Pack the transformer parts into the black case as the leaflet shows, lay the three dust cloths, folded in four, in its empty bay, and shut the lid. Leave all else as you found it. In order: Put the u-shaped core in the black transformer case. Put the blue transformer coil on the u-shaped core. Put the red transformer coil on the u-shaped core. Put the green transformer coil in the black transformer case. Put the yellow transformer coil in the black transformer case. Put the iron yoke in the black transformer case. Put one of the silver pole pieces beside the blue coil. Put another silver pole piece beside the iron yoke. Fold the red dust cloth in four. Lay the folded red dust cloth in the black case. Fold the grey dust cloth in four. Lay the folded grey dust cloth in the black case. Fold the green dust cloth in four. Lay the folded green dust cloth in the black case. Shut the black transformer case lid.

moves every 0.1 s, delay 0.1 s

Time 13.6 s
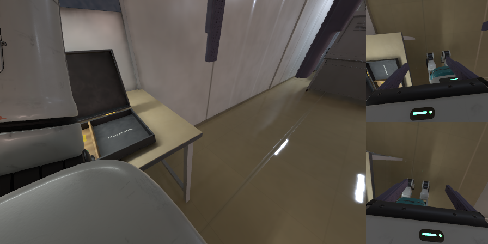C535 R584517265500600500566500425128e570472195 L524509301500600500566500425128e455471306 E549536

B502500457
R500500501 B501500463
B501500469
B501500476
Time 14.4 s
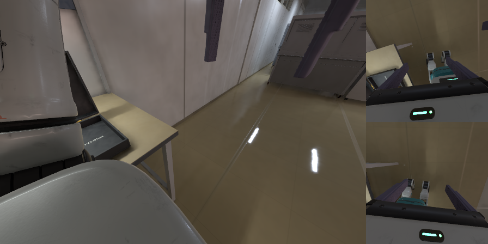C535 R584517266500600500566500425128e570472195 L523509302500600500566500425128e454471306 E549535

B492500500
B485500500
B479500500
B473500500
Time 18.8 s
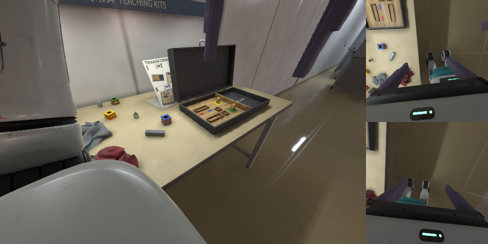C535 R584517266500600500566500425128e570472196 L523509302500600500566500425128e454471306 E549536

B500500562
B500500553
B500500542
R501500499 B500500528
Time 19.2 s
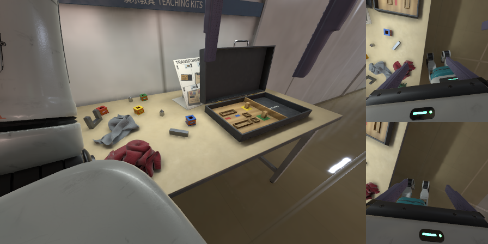C535 R584517266500600500566500425128e570472196 L523509302500600500566500425128e454471306 E549536

B500500513
R501500499 L501500499
R501500499
hold
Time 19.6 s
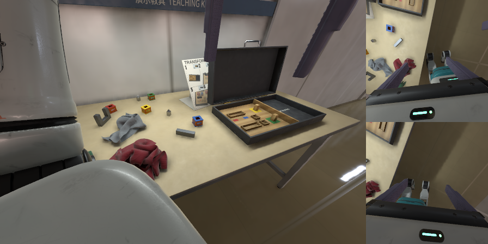C535 R584517266500600500566500425128e570472195 L523509301500600500566500425128e454471306 E549536

hold
hold
B505500500
B516500500
B531500500
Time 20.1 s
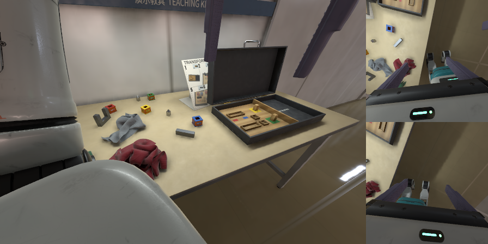C535 R584517266500600500566500425128e572472197 L523509301500600500566500425128e455471307 E549535

B543500500
B552500500
B557500500
B558500500
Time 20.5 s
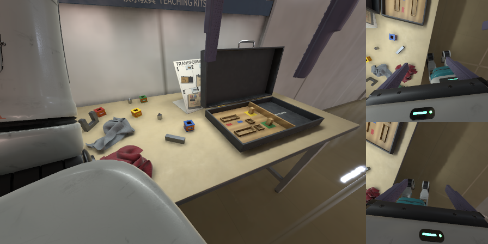C535 R584517266500600500566500425128e573472198 L523509302500600500566500425128e457471308 E549535

B555500500
B548500500
B537500500
B524500500
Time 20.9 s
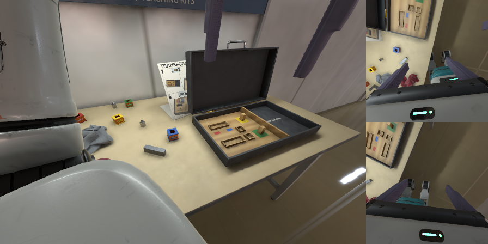C536 R584517266500600500566500425128e571472196 L523510302500600500566500425128e455471307 E549536

B510500500
hold
hold
R500499500 B501500500
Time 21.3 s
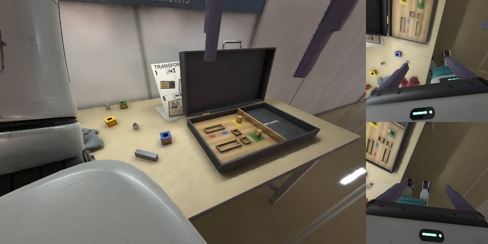C535 R584517266500600500566500425128e570472195 L523509301500600500566500425128e454471306 E549536

R501498501 L501501501
R501495500e500494500 Le498495502
R499490499e501489499 Le497491504
R499487500e501486499 Le496489505
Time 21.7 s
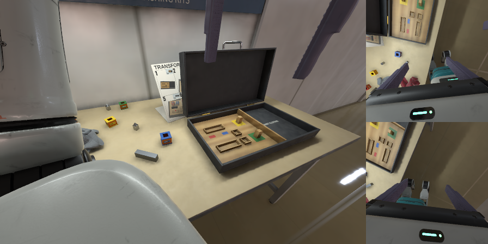C535 R584517266500600500566500425128e570471195 L523511302500600500566500425128e453471307 E549536

R500487501e500485500 L500502500e496488505
R501484500e500483500 Le495486505
R500481499e500481500 Le496484505
R500480500e500480500 Le496484505
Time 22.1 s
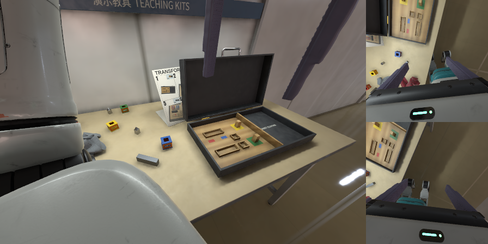C535 R584517266500600500566500425128e570471195 L523519302500600500566500425128e451471309 E549536

R500481500e500480500 Le497484506
R500481500e500480500 Le497484506
R500480500e500480500 L500500500e497483505
R500481500e500480500 Le498483505
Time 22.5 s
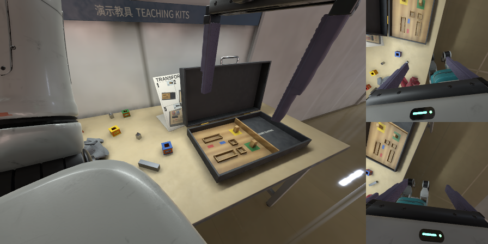C535 R584517266500600500566500425128e570471195 L523527301500600500566500425128e450473311 E549536

R500483500e500482500 Le499485505
R500486500e500485500 L500499500e499488504
R500488500e500488500 Le499490503
R500490500e500491501 Le500492502
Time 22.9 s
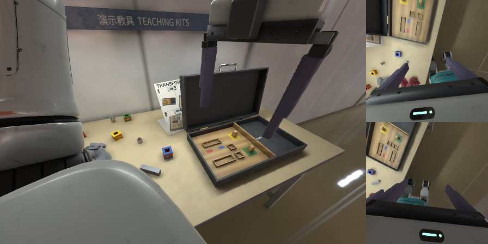C535 R584517266500600500566500425128e570472195 L523535301500600500566500425128e449475313 E549536

R500493500e500494501
R500497500e500497500
hold
hold
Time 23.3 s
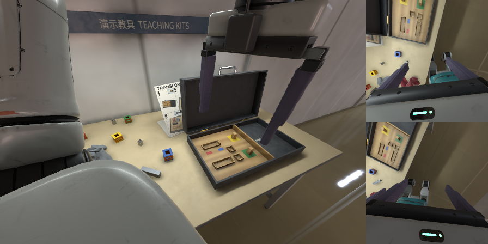C535 R584517266500600500566500425128e570472195 L523537301500600500566500425128e449476314 E549536

L496508508500497500482e496507509
L491517516500493500500e492515520
L486525523500490500500e487525529
L482531528500488500500e484534534
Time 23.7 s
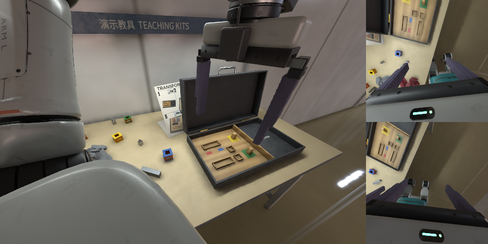C535 R584517266500600500566500425128e570472195 L521542306500600500571500430128e446482321 E549536

L479533530500486500500e481541533
L477532530500486500500e478542528
L475531529500486500500e475537519
L474531528500485500500e473533512
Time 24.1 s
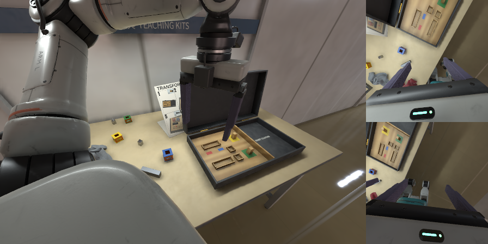C535 R584517266500600500566500425128e570472195 L511557319500600499584499446110e436500334 E549536

L472530527500485501500e472537510
L470528527500485501500e471538506
L468526527501484500500
L466524527501484500500
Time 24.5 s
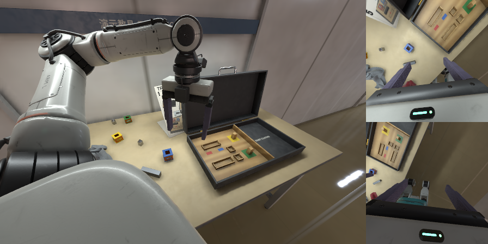C535 R584517266500600500566500425128e570472195 L498570331500600499595499468110e422517336 E549536

L465521526501484501500
L464519525500483501500
L462516524500483501500
L460513522501483501500
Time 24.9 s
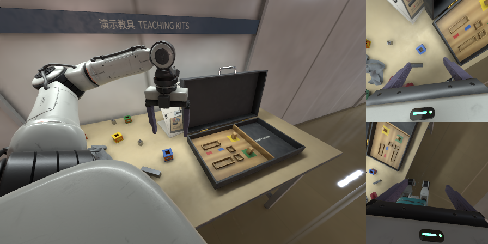C535 R584517266500600500566500425128e570472195 L482579343501600499600499493110e409535332 E549536

L459511521501483501500
L457510520500484501500e481530481
L455509519500484501500e480521478
L454508518501485501500e477513474
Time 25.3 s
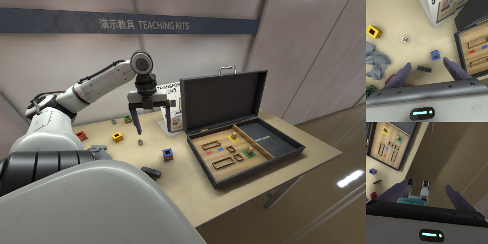C535 R584517266500600500566500425128e570472195 L464585352501600499598500519110e400550323 E549536

L453507517501485501500e479507474
L453507515501485501500e482505475
L453507513500485500500e483504475
L453507511500485500500e483496475
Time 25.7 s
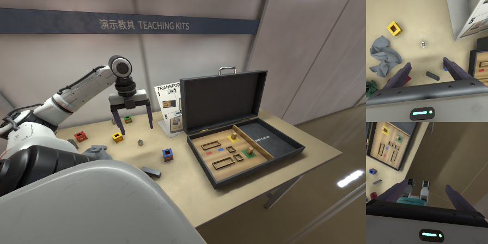C535 R584517266500600500566500425128e570472195 L443589358500600499591500541110e391553311 E549536

L452506509500485501500e483490474
L451505507501485501500e484485473
L451506504501484501500e485482472
L451506501500483501500e486477471
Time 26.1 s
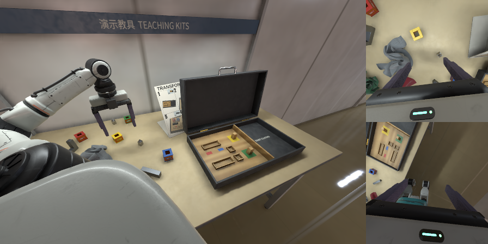C535 R584517266500600500566500425128e570472195 L421591362501600499579500562110e384547299 E549536

L452506499500483500500e488473473
L452506497501484500500e492475475
L451505497501484501500e494486478
L451505496500484501500
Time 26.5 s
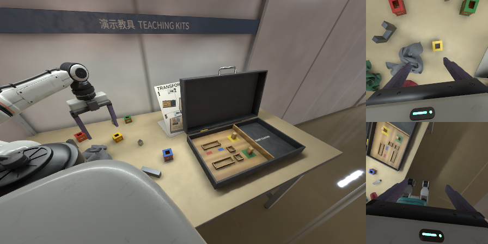C535 R584517266500600500566500425128e570472195 L399594361501600500560500580110e380537288 E549536

L451506495500484500500
L451505494500484500500
L451504493500484501500
L452504492500485501500
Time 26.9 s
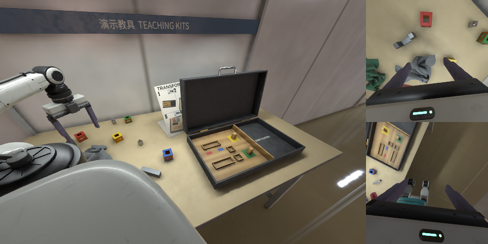C535 R584517266500600500566500425128e570472195 L377596359501600500539500592110e379537284 E549536

L456504492500486501500
L461503492500487501500
L468502493500490501500
L477501495500493501500
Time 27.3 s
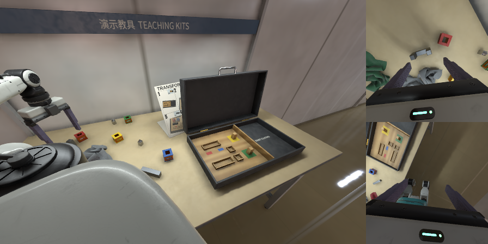C535 R584517266500600500566500425128e570472195 L359598355501600500519500598110e379536284 E549536

L488501498500496501500
L496500499
hold
hold
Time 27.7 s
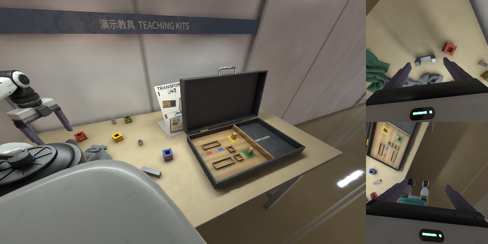C535 R584517266500600500566500425128e570472195 L354598354500600500514500599110e379536284 E549536

L502511496500497500496
L504523493500494500500
L503527494500495500500
L501527497500497500500
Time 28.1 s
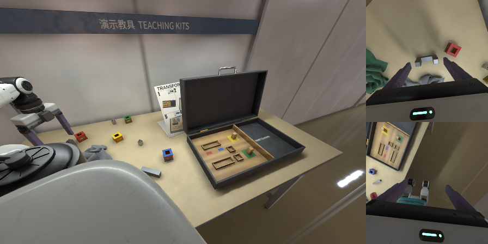C535 R584517266500600500566500425128e570472195 L355606352500600500508500600106e379540281 E549536

L500528499
L500526500
L500516500
hold
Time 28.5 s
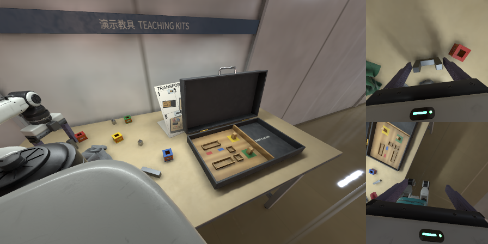C535 R584517266500600500566500425128e570472195 L355616352500600500506500600106e379544281 E549536

hold
hold
L500502500
L499504500
L499505501
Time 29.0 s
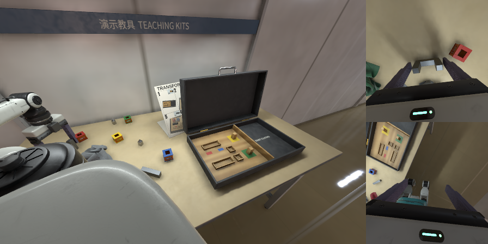C535 R584517266500600500566500425128e570472195 L355617352500600500506500600106e379544281 E549536

L499505501
hold
hold
hold
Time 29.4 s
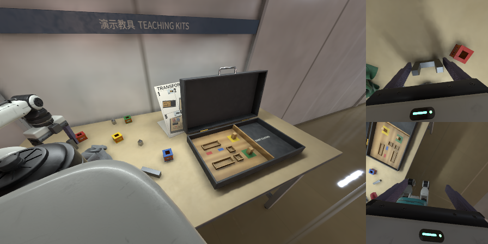C535 R584517266500600500566500425128e570472195 L354618352500600500506500600106e379544281 E549536

L500500500500499500460
L500500500500499500460
L500500500500500500460
L500500500500500500460
L500500500500500500490
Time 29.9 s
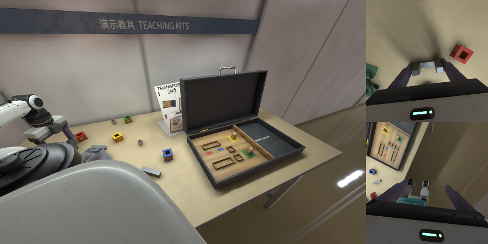C535 R584517266500600500566500425128e570472195 L354618352500600500506500600088e379544281 E549536

L500500500500500500490
L500500500500500500490
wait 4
L501490500
L501479500
L502466500
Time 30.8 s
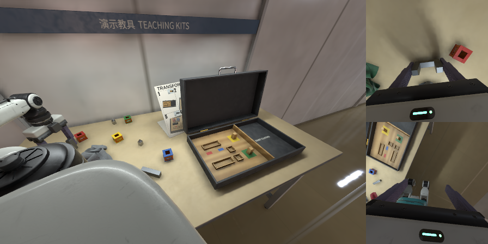C536 R584517266500600500566500425128e571472195 L355614352500600500506500600088e379543281 E549536

L505458501500502500500
L515461501500505500500e500488496
L525468500500508500500e499494495
Re500500501 L532474499500509500500e499494493
